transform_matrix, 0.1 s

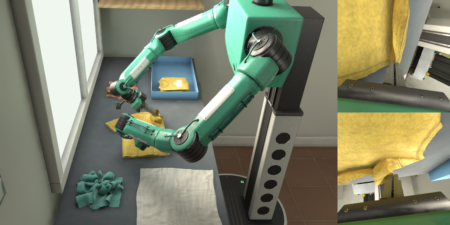R 466 -111 846, -75 -7 -66, 10 -100 0, 2. L 415 128 819, -77 -8 -63, -62 -7 78, 2. Base. Camera 460 1300 1782, -4 -83 -55, -100 3 3
right matrix: 0.659 0.097 -0.746 0.466 0.062 -0.995 -0.075 -0.111 -0.750 0.003 -0.662 0.846; gripper: 0.002
left matrix: 0.102 -0.625 -0.774 0.415 -0.995 -0.066 -0.078 0.128 -0.002 0.778 -0.628 0.819; gripper: 0.002
base: 0.000 0.000 0.000

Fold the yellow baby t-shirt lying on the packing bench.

right matrix: 0.616 0.097 -0.781 0.474 0.057 -0.995 -0.079 -0.110 -0.785 0.004 -0.619 0.838; gripper: 0.003
left matrix: 0.102 -0.595 -0.797 0.418 -0.995 -0.064 -0.080 0.129 -0.003 0.801 -0.599 0.817; gripper: 0.000
